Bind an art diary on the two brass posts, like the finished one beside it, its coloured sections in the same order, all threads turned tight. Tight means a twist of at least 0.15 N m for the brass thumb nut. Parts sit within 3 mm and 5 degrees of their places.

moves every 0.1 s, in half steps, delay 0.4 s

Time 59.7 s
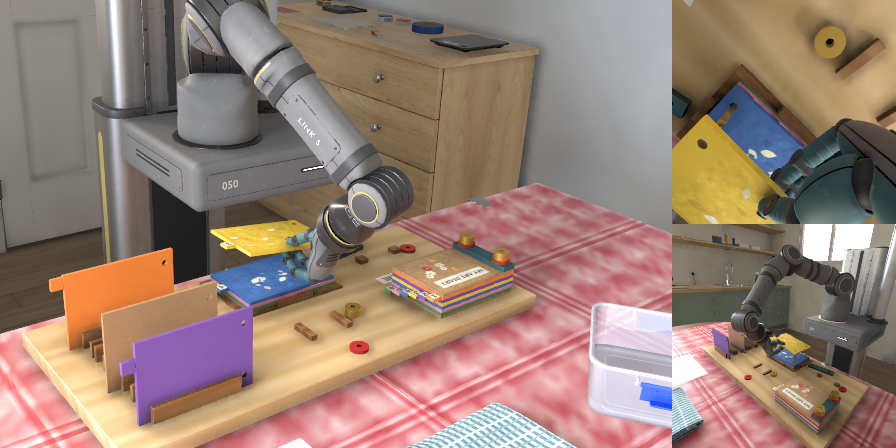C523 R484621518437514576498598481000t514533604i518543606m506544605e461542523

R499514501
R500520500499498501500m501491494
R500522500494498503500
R500524500489498502500
R501524501484498504500
R501518501t504529484m500489494
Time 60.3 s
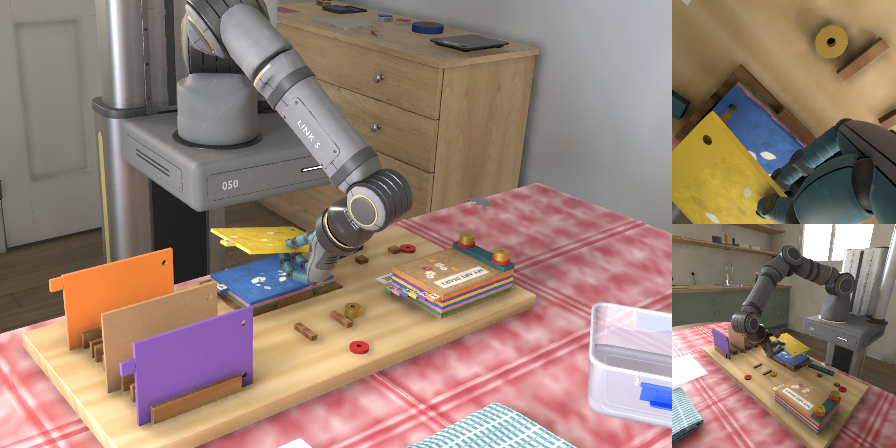C523 R484622518437514576498598481000t514532604i518544606m503543604e462542523

R500510500491500502500
hold
hold
hold
R500498500t504523489i498481491m501492496
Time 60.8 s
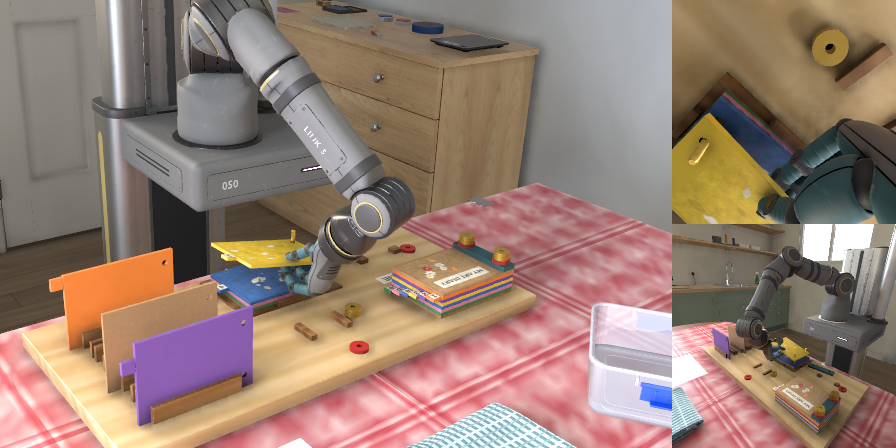C523 R484627518436518574496596474000t514533604i518544606m504545605e463543523

R500498500499498499500t501508498i499493498m500497499
R500498500497498497500t500499500i500501500m500501500
R500498500495498494500t500499500
R500502497489498488500t500499499i500503500m500502499
R500504494482498481500t500499499m500502499e472472505
R500510489474496469500t500495500i500509500m500506500
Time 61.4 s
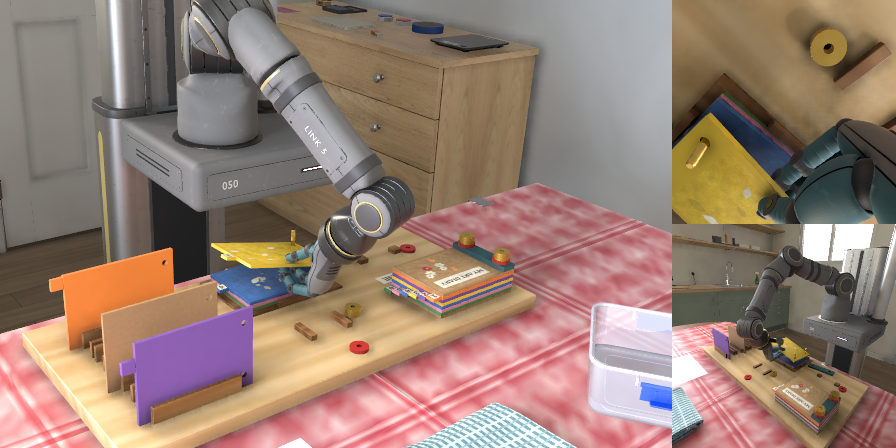C523 R484627518436519574496596472000t514532604i518544606m504545605e464542523

R499512487466494460500t500494500i500508499m500507500
R499514484459492453500t500495501i500506499m500507500
R499512487457492450500t500498501m500505500
R498510489457492450500m500501500
R496504490458492449500m500499500
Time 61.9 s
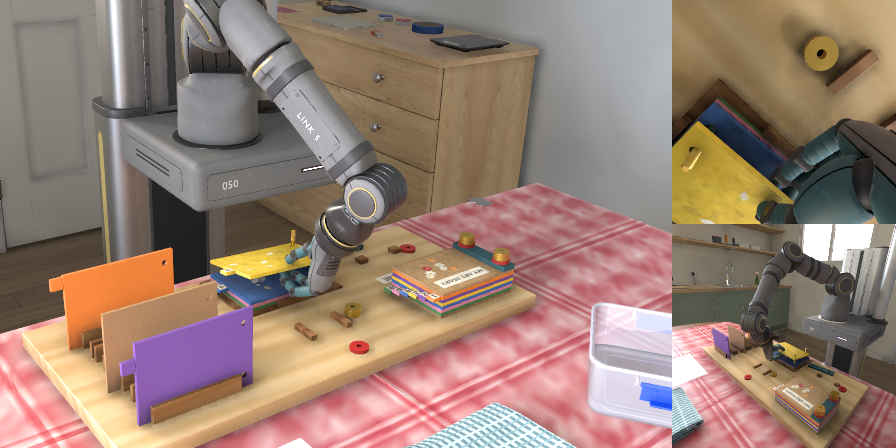C523 R484628517437532571506593463007t513529603i518548606m503549605e459538524

R495486486460494450500m500498500e443436553
R492462477462496450500
R485430457469498458500m500499500
R474404434475498464500
R464394411478498474500
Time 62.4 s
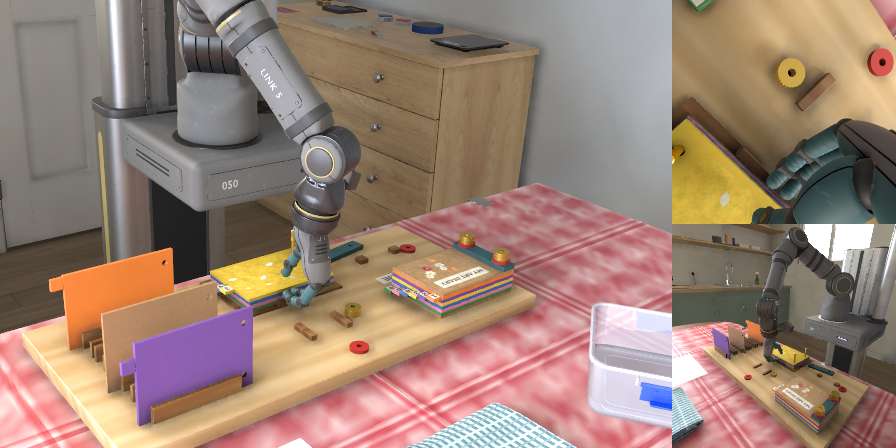C523 R484632514451571551538570440018t513525605i518554605m503556605e449523532

R456396399478500479500
R454404388478500482500
R451414382478500482500e434518514
R451430373477500481500
R452450368475500479500
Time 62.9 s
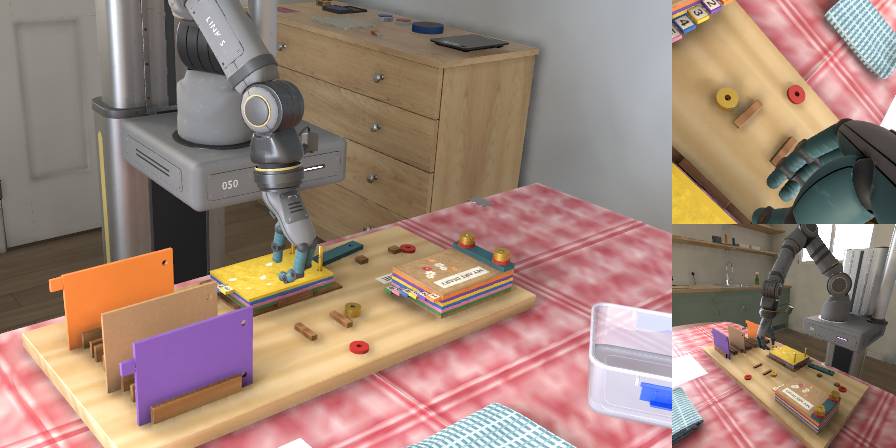C523 R481619503475591532556540428017t513525605i518554605m503554605e435512545

R455474362473500479500
R453496364473500479500
R451522382477500483500
R453544408483500488500
R460562439490500493500
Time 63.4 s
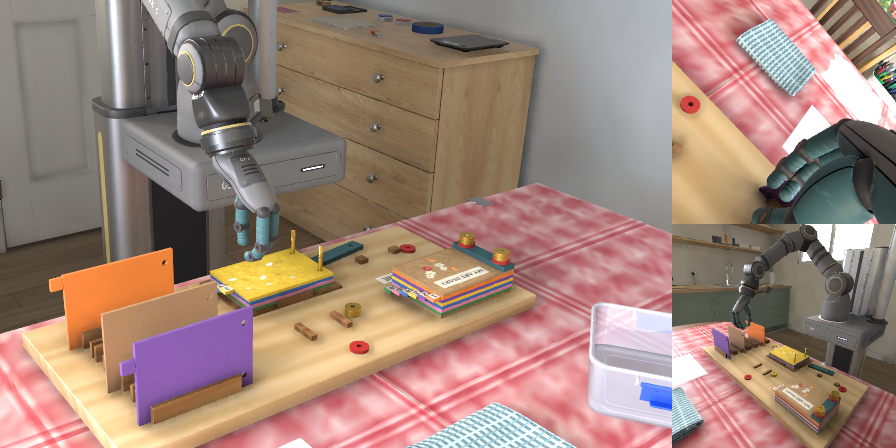C523 R472602478488598516561520423017t513525605i518554605m503554605e422516548

R468568462
R481564482
R493556493
R499536499
R500518500
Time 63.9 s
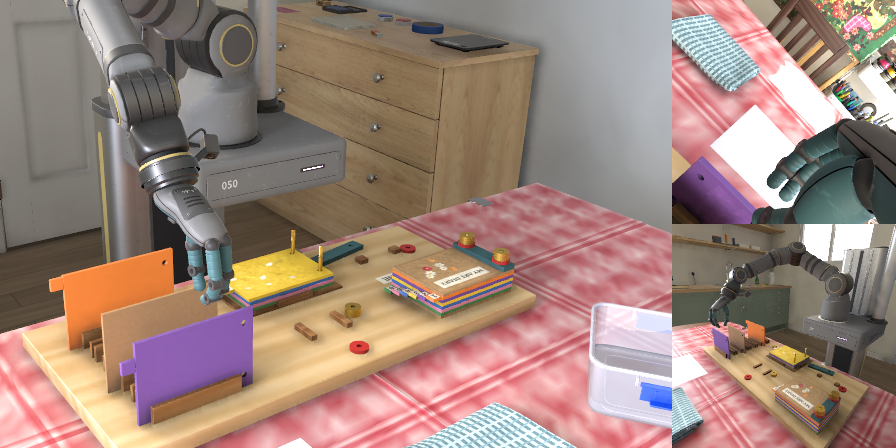C523 R462606454500600502562502422017t513525605i518554605m503554605e414531539

hold
hold
hold
hold
hold
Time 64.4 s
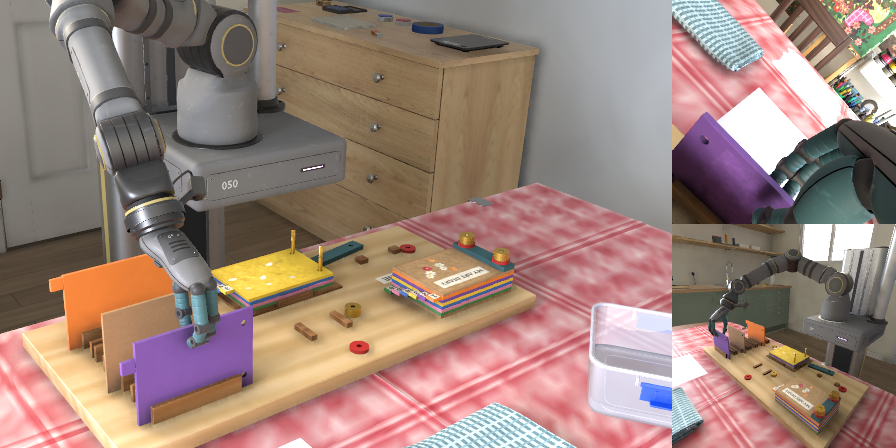C523 R460617452500600501562500421017t513525605i518554605m503554605e413538536

Rt499506500i500496500m500495500
hold
Ri500496500m500495500
Rt500506500i500495500m500495500
Rt500505500m500495500
Rt500506500i500495500m500495500
Rt500501500i500495500m500500499
Rt501508497i500496498m500497498
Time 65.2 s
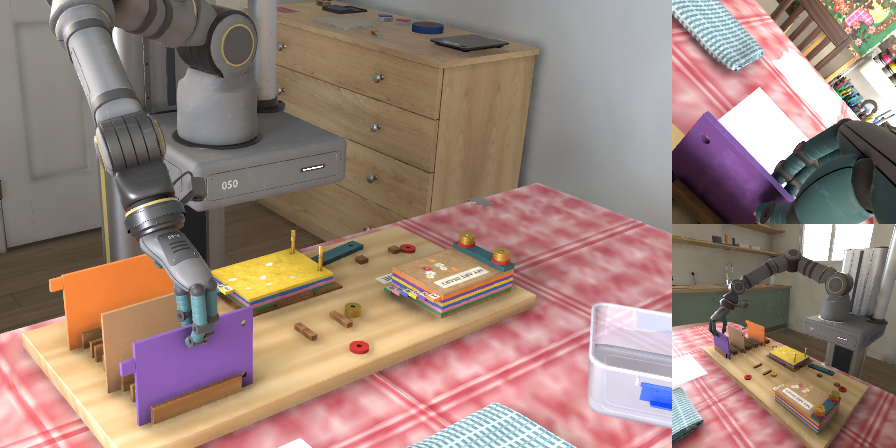C523 R460617452500600501562500422008t512530605i518550605m503549605e413538536

Rt502521491i499489495m501493497
Rt504533482i498482490m501489495
R501486499t505534480i498479489m501488494e496498504
R503460500m501487493e497486511
R508422506501502501500e502462520
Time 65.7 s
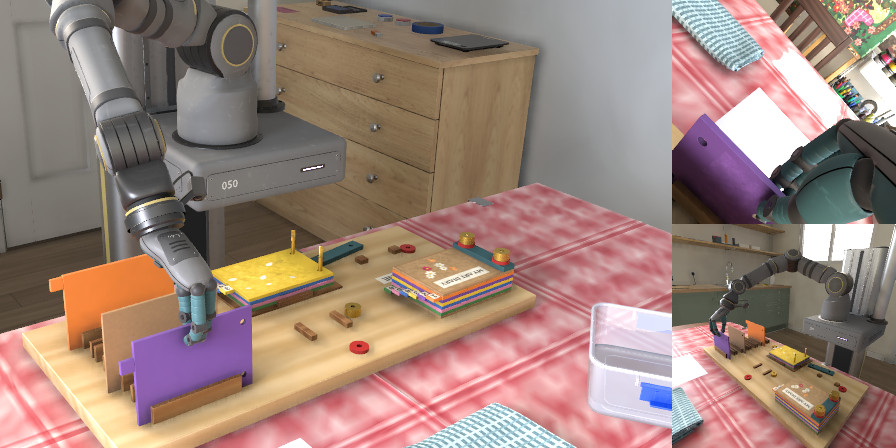C523 R460616452500600501562500422002t512532606i518546606m503547605e413538536

R522386515504502504500e514440527
R541370530514500512500
R562372544529500522500
R568404565544500536500
R559450587555502545500
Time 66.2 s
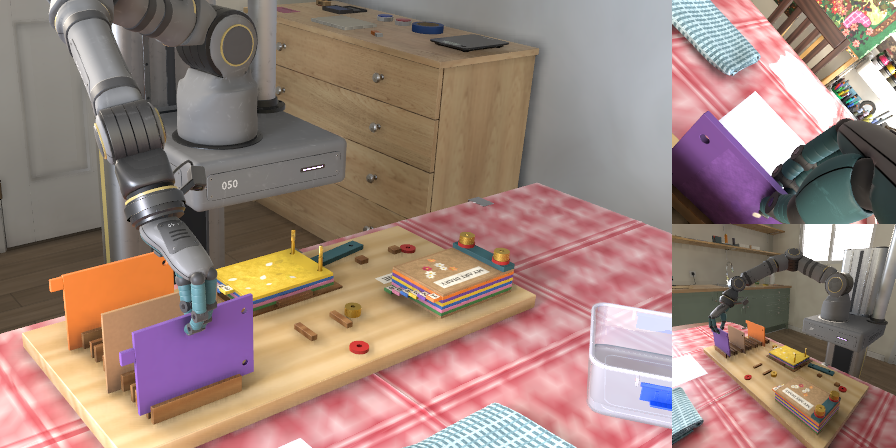C523 R460611452500600501562501421000t513535604i518546605m504546605e413536537

R541492609560502551500
R525520621563502553500
R519536627563502553500e562504473
R515546628563502556500e557518467
R515556625563502556500
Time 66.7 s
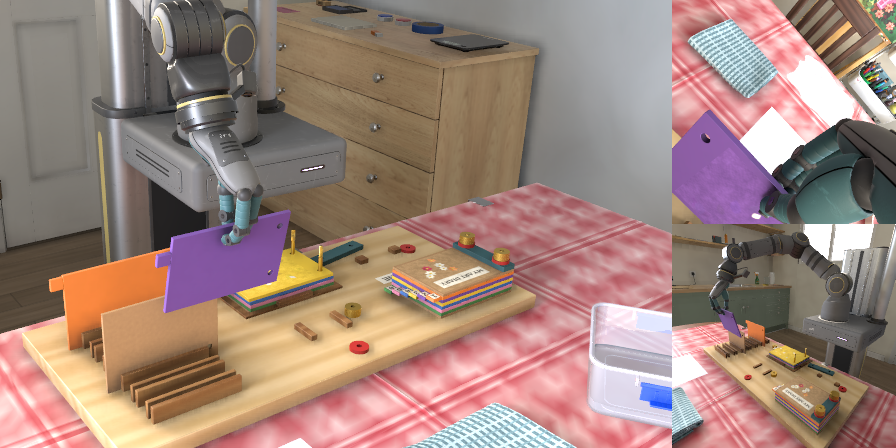C523 R470589463483596522559528424000t513535604i518546605m504546605e426521539

R518572620563504556500
R520586610562504552500
R522600597556502549500
R519596580549502542500
R516582562538500533500
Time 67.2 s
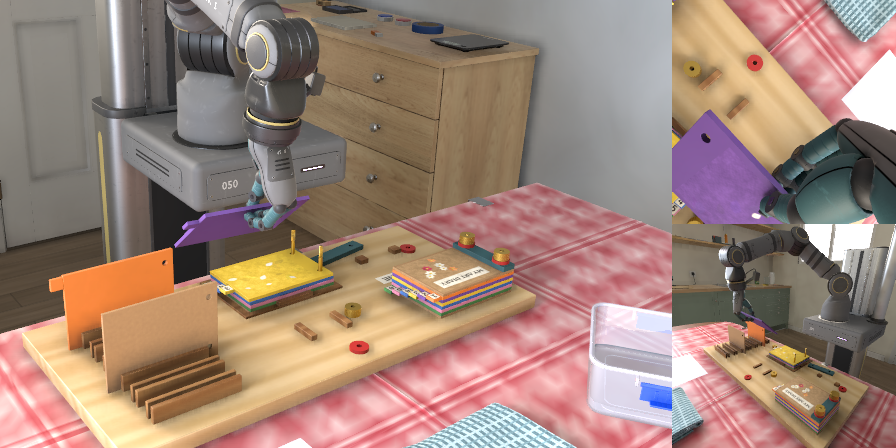C523 R474595490452564559537576447000t513535604i518546605m504546605e439522534

R511558541526502522500e535566476
R506532521514500512500e516540488
hold
hold
hold
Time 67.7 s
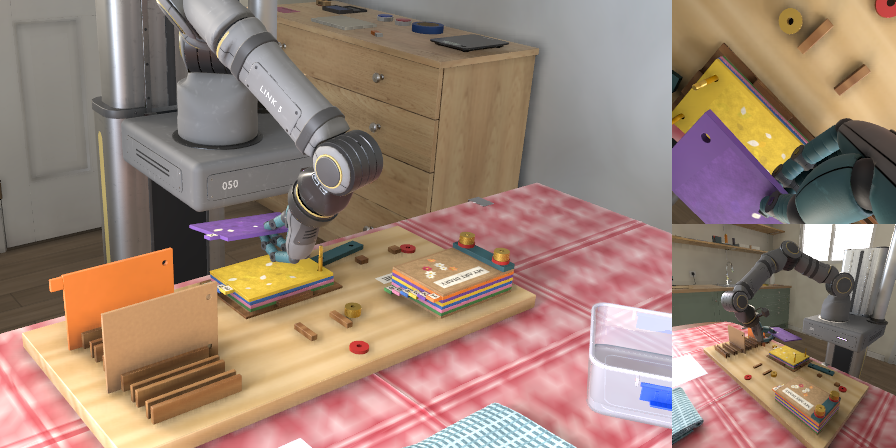C523 R477612510439518577506598482000t513535604i518546605m504546605e453538524

R511508509501500501500
R522518518503500506500t504532482i498479488
R527524524504498507500
R527522524
R518516516
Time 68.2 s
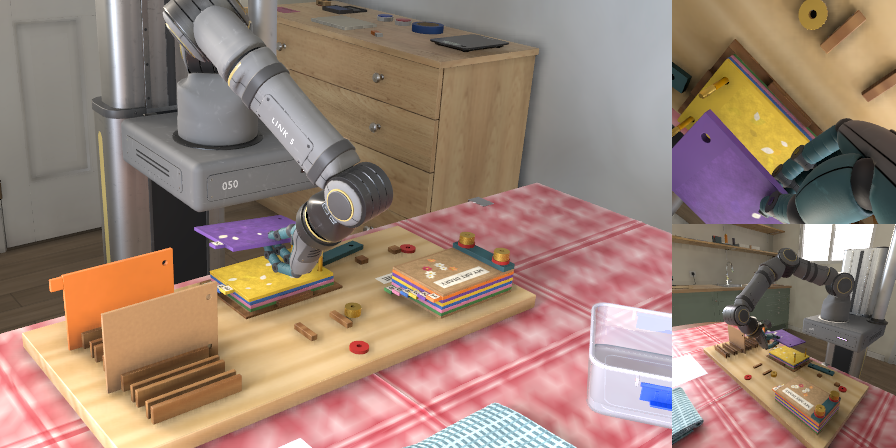C523 R478616513438510578501599487000t513535604i518546605m504546605e455543522

R510508507501500501500
R503502503
hold
hold
hold
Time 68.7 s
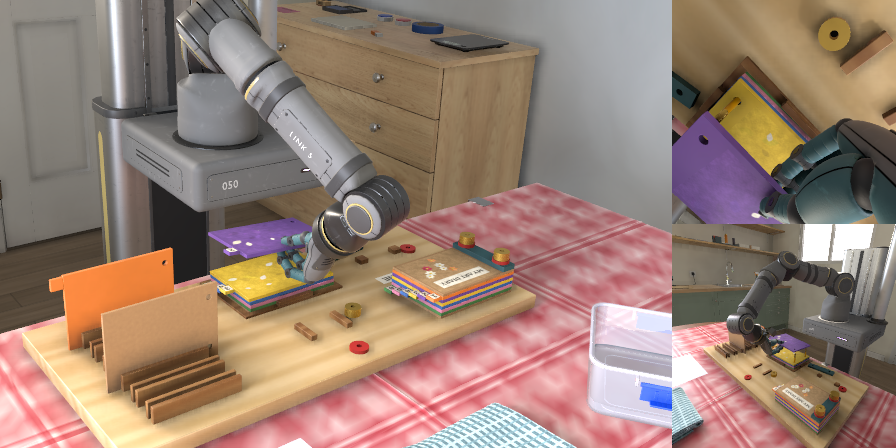C523 R483620517437507577498599489000t513534604i518545605m504546605e459547521

R500500500499498501500
R500502500497496503500
R500508500
R499514499
R499516499
R499518499
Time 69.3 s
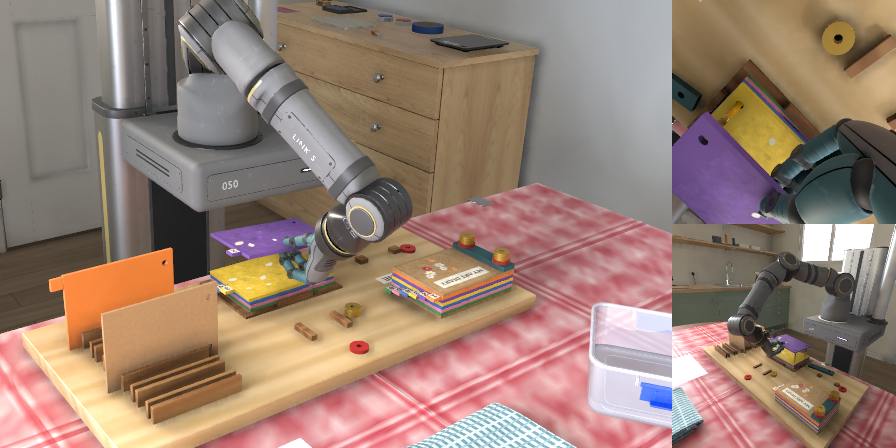C523 R483620518437506577497599489000t513534604i518545605m504546605e460547521

R500516500496500504500t505532481i498480489
R501514501488500508500
R503510503483498511500
R501508501483498511500
hold
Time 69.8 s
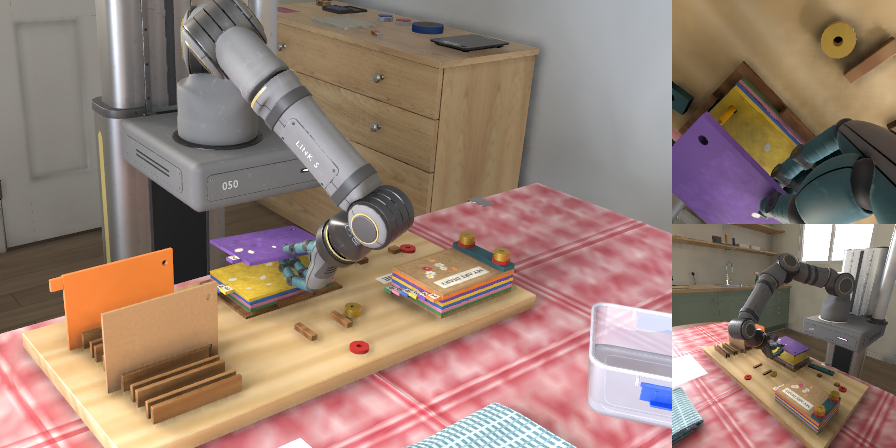C523 R483623517436506576496599488000t513534604i518545605m504546605e461549521

R500502500
R500500500499500501500
R500500500499500501500
hold
hold
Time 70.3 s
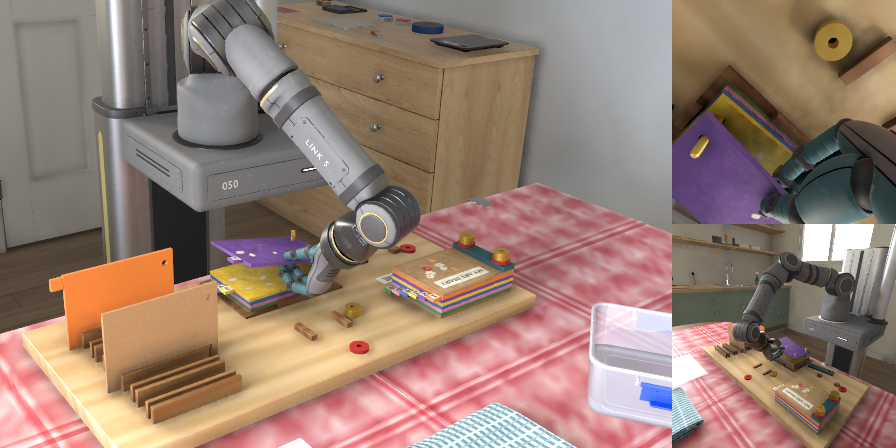C523 R484625518435510575490597479000t512535604i517546605m504546605e463548522

R500498500499500499500t503517493i500489496m500493497
R500498500497500497500t501500500i500499500m500499500
Rt500499500i500501500m500501500
R500500500496498496500t500499500i499501500m500502500
R500502497489498488500t500499499i499502499m500502499e482482501
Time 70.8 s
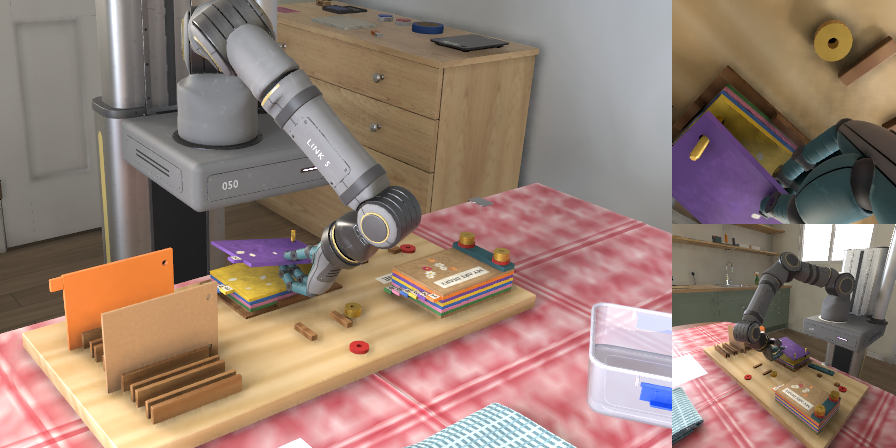C523 R484626518435510575489597478000t512535604i517546605m504546605e463548522

R500504494482496481500t500498499i499502499m500503499
R500508489474496469500t500492499i500508499m500507499
R502512487466494460500t500493500m500507499
R499516487459494453500i501504501
R499518487457494450500m499503500e432434527
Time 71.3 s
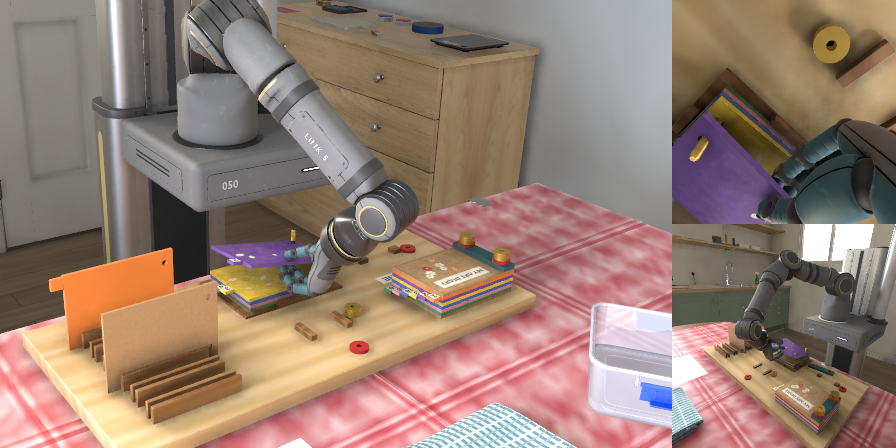C523 R484626518435516574494596474005t513532605i517548605m504549606e462546522

R498516489457494450500m499499500e431436531
R499510490457494450500m500497500
R496504493457494450500
R495490491458494449500i500501500
R487452480464494452500
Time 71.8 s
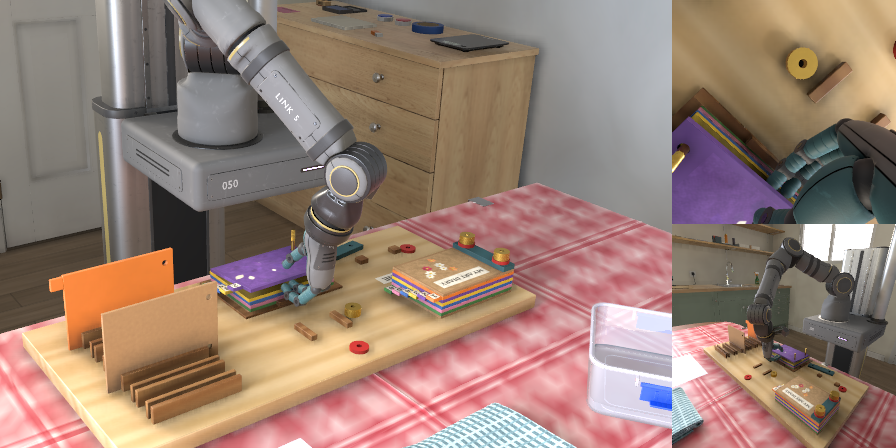C523 R484630515442553562523584450017t513525604i518551605m504557605e452534525

R474414466471496456500e421430589
R448392458475498464500e410438603
R420390457477500472500e405452612
R397396459477500478500e405468618
R384404460477500481500e402488618
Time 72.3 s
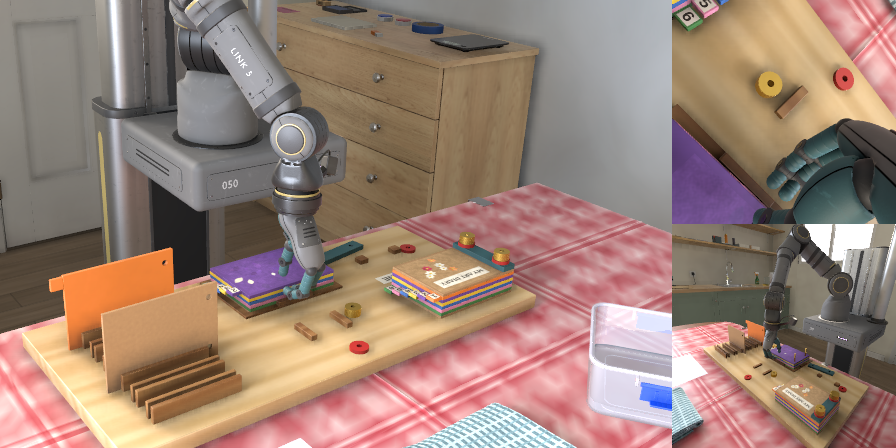C523 R483628511465585539551552431017t513525604i518554605m504554605e439520536

R373420462475500482500e395514613
R364438462473500479500
R356462462471500478500
R356486462471500478500
R374516461475500482500
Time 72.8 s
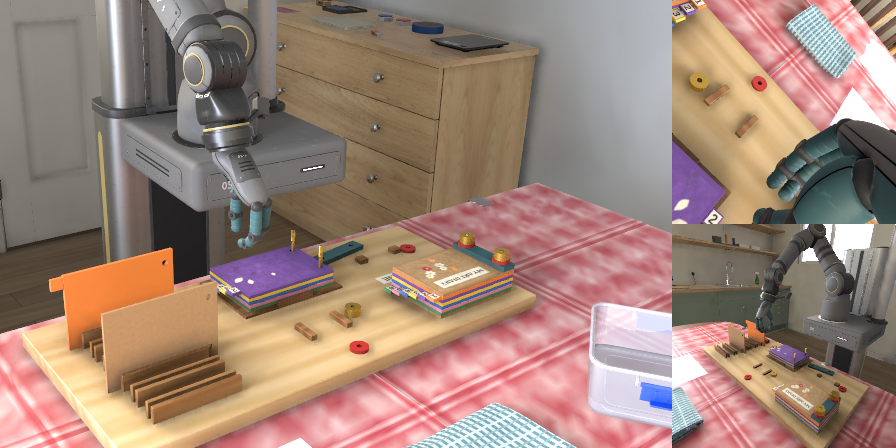C523 R466607502482596523559529425017t513525604i518554605m504554605e420510559

R400540462482500487500
R432560468
R457566474494500497500
R479564484
R492554491
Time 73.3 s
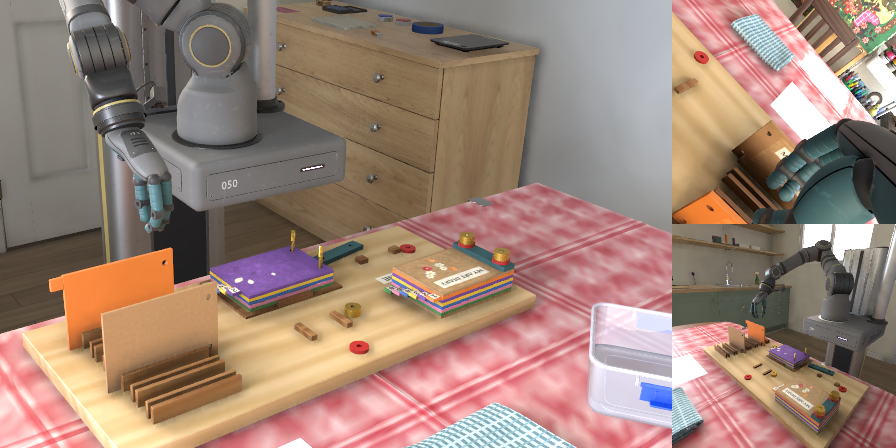C523 R438603494498600503562504422017t513525604i518554605m504554605e398523578

R499536496
hold
hold
hold
hold
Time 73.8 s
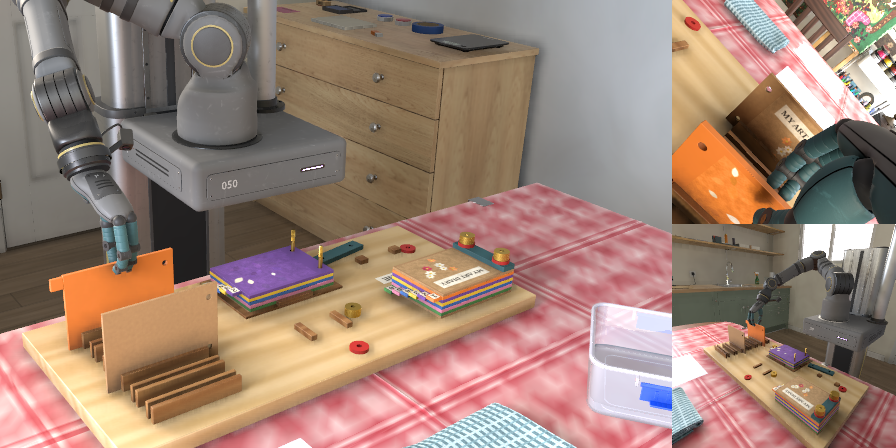C523 R430615490500600500562500422017t513525604i518554605m504554605e391534576

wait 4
R504500499t500504500i500495500m500496500
hold
Rt500504500i500495500
Rt500504500i500495500m500496500
Rt500504500i500495500m500496500
Rt500504500i500495500
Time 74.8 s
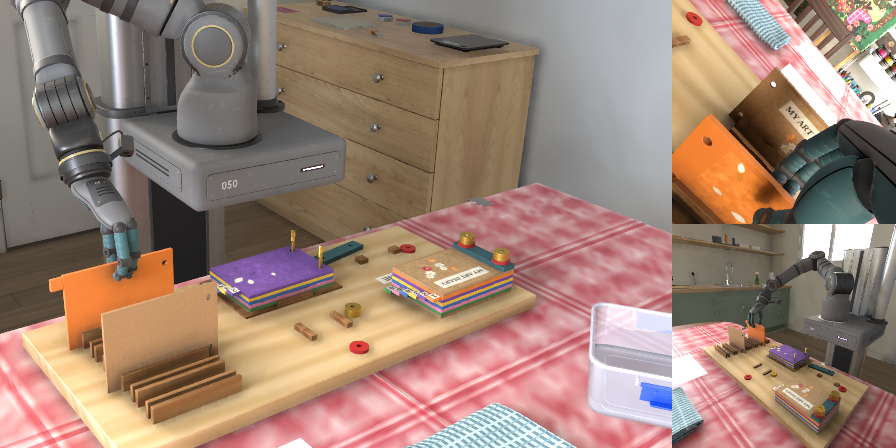C523 R431617489500600500562500421016t513525604i518553605m504553605e391534575

Rt500504500i500495500m500496500
Rt500499500i500499500m500496501
Ri500500499m500496500
Rt501509497i499492497m500499499
Rt502524491i499487494m500497497
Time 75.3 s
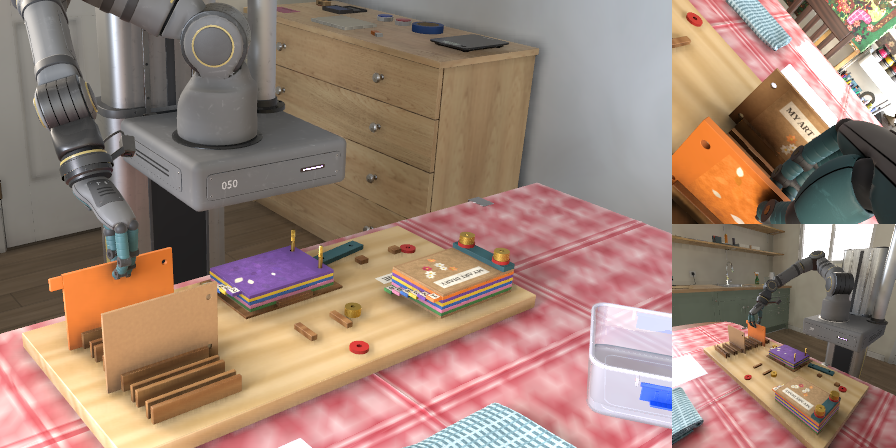C523 R431617489500600500562500421004t513530605i518546606m504547605e391534575

Rt504535483i498481490m500493495
R500486500t505536480i497480488m500492495
R501460501t504536480i495478488m500491496
R510426505504500502500i496476487m501490495e510472526
R525394515507500505500e524450532
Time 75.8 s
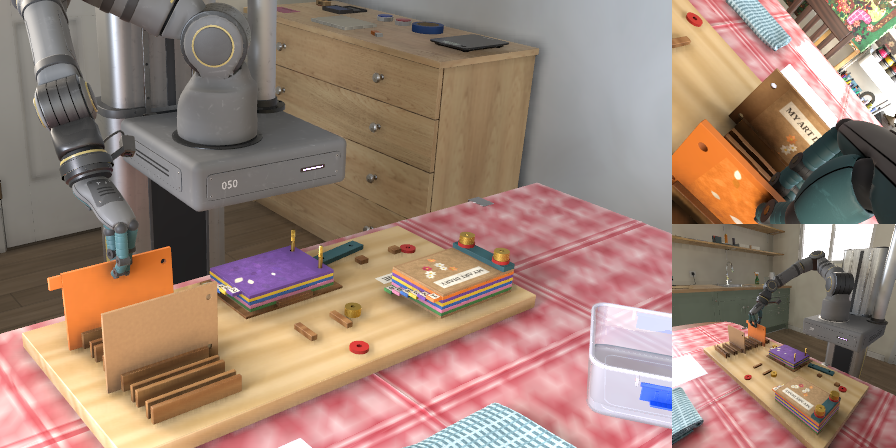C523 R431617489500600500562500421001t513530605i518542605m504544605e391534575

R546380529518500513500i497475486e546424520
R569384542532500525500e572402499
R586416546547500536500e591400460
R596460542556502543500e605414419
R596498534559502549500t506534481i497476487m499488493e609440388
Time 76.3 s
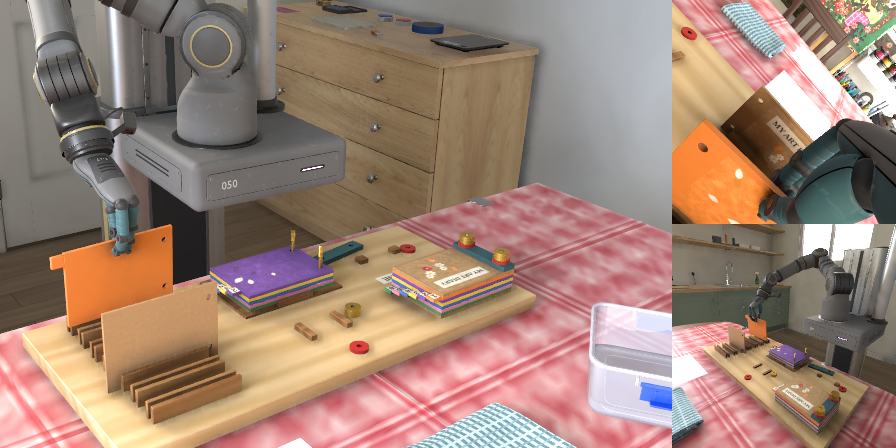C523 R432606490499600501562501421000t512533604i518543606m504545605e393530578

R595522529560502553500e606470370
R594532528560502553500e599504360
R592538526560502553500e594536354
R592548526559502552500e595566352
R591562531559502552500e602592357
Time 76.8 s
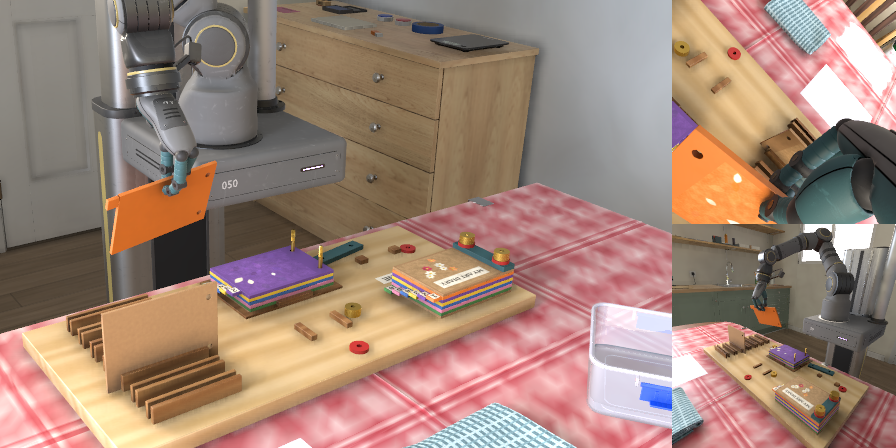C523 R448591500475592532556540428000t512533604i518543606m504545605e411512569

R586578532559502552500e610614369
R577592533556500552500e616628390
R564592531549500544500e609626418
R548578526537500534500e590608447
R532552517525500521500
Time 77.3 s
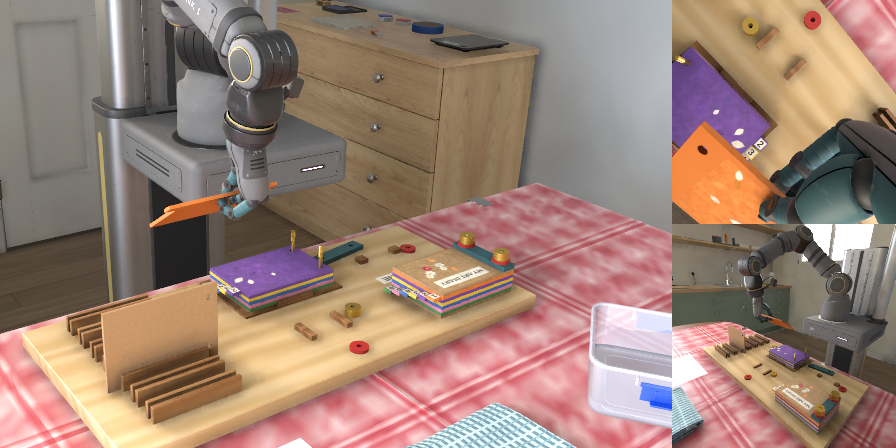C523 R466599507448555566531584455000t512532605i518543606m501544605e431519539

R517528509
hold
hold
hold
hold
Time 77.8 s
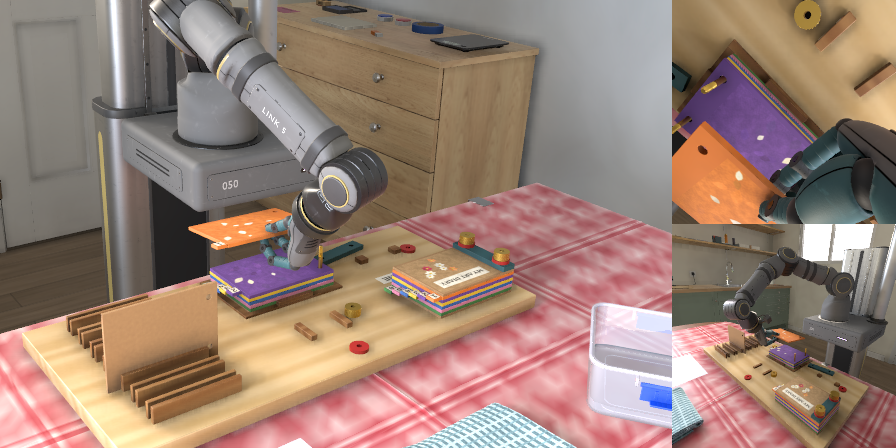C523 R478614513439513578502599486000t512532605i518543606m501544605e452543522

hold
R497498500
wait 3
R511510509500500506500
R523520517498502513500
R532528523498502515500
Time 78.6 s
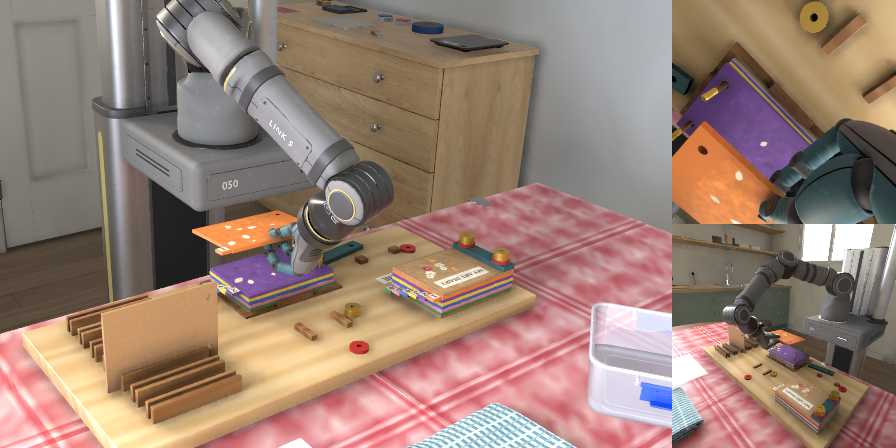C523 R479616513438511578501599487000t512532605i518543606m501544605e453545521

R530526524497504514500
R521518516498502510500
Ri497475486m503487493
R503502503
hold
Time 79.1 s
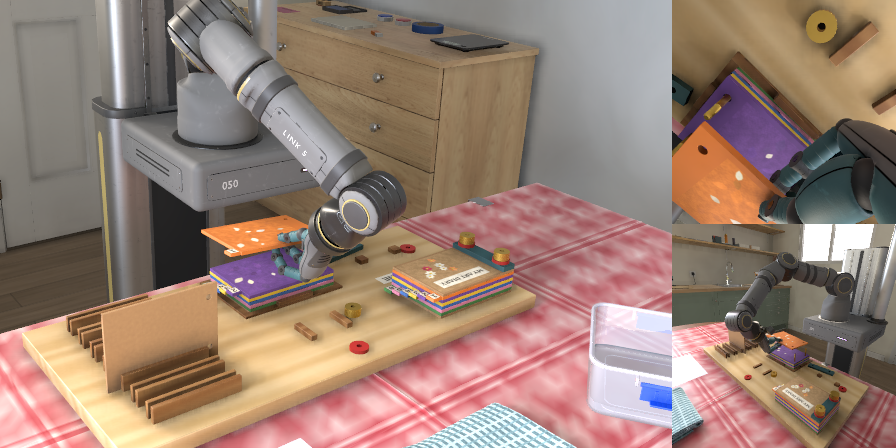C523 R482619516438507578495599487000t512532605i518543606m501544605e456547521

Rm500489493
hold
R499500499499500501500
R499502499497496506500
R499502499495496507500
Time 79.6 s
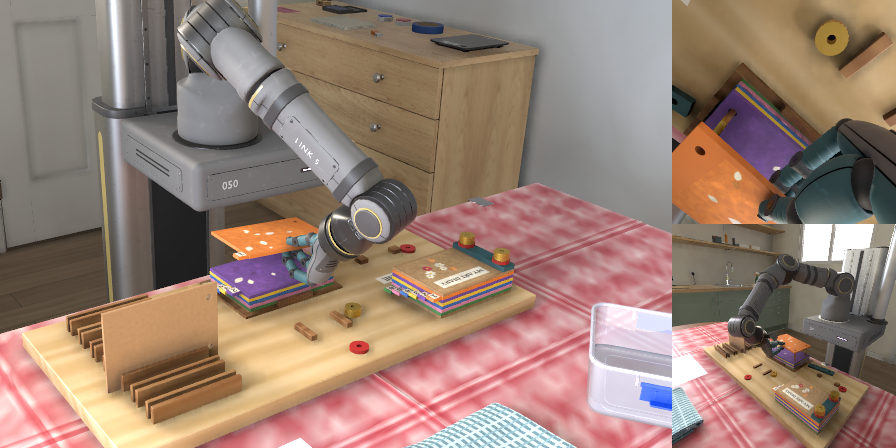C523 R484621518439506579492599486000t512532605i518543606m505545605e459549521

hold
R500500500497498503500
hold
hold
hold
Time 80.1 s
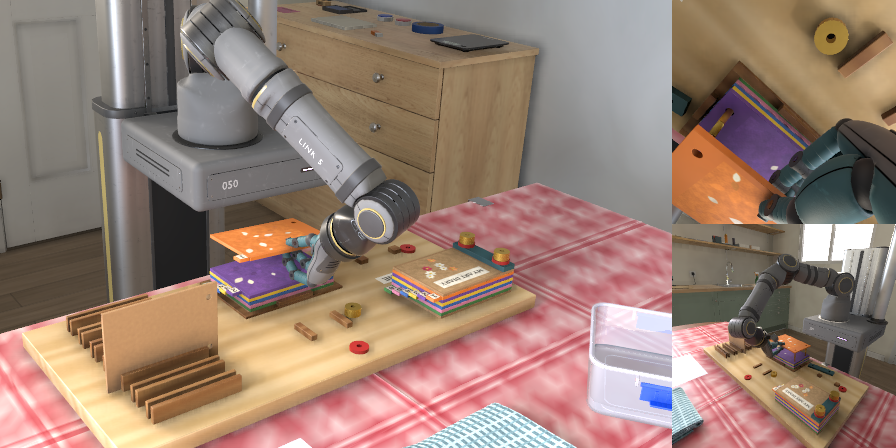C523 R484621518437506578489598484000t512532605i518543606m506545605e460549521

hold
R497500500500502500500
R497504500500504500500t507534480m498489494
R497510500
R499516499
R500518500497500503500m503488493
R500516500491500505500
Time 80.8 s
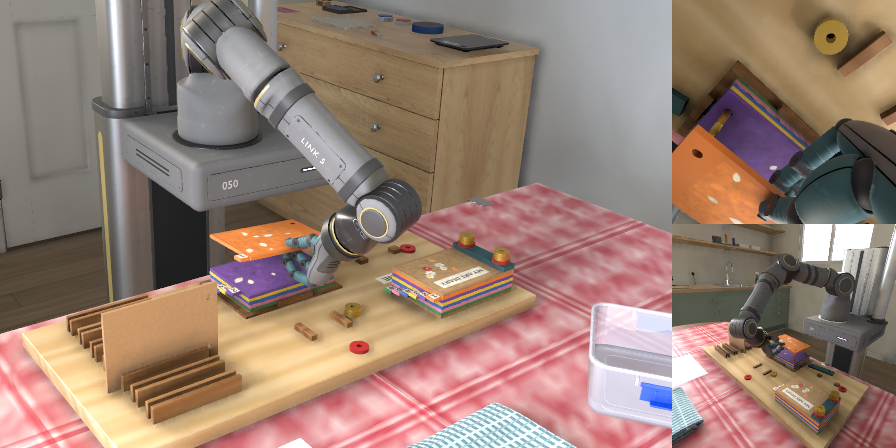C523 R484621518437506577489598483000t512532605i518543606m506545605e461549521

R501508501484500509500
R501502501481500512500i497477487m504487493
R501498501484498509500
hold
hold
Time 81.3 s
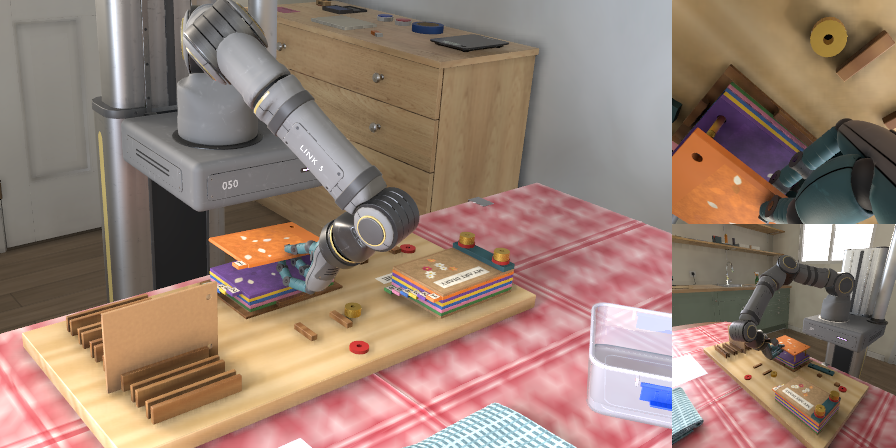C523 R484624518438506578487598482000t511532605i518542605m501545605e461550521

R500500500499500501500
hold
hold
hold
R499498499499500499500t504519493i498488495m503493497
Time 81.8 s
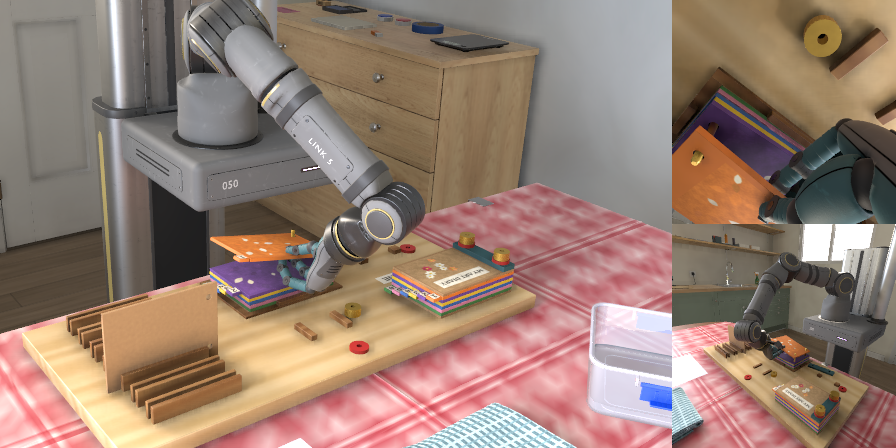C523 R484624518437510577482595473000t511532605i518542605m501544605e463548522

Rt501500500i500499500m500499500
R500498500497498497500t500499500i500501500m499501500e492496500
R500498500496498496500t500499499i501501500m499501499e489494500
R500502497489496488500t500499499i500504500m499502499
R500504494484496480500t501499499i500504500m500503499
R500508492476492468500t502494500i500515500m499509500
R500510489471490459500i500514500m501509500
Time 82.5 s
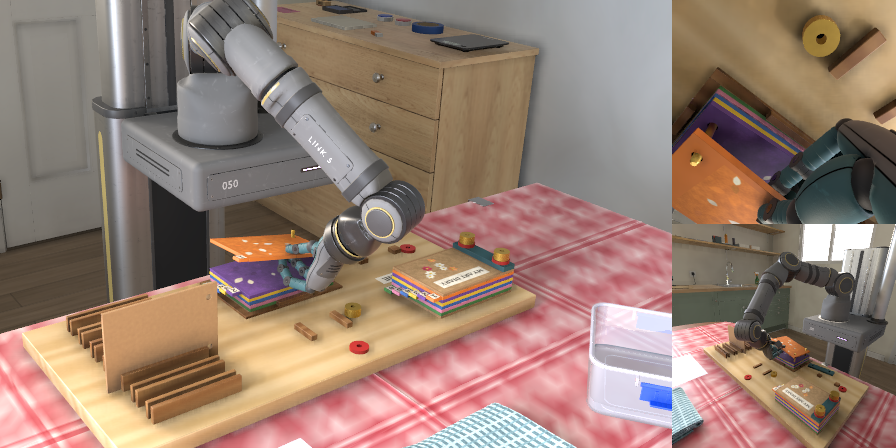C523 R484624518437511577483594472003t511529605i518543606m501545605e462547522

R500516489465488450500t501497500i500512500m503508501
R500520489462488448500t501501500i500503500m503503501e430442521
R498518489462488448500i500499500m502500501e427444527
R496514490462488448500m501498500e428446534
R495506491462488448500t500501500i501505501e430442542
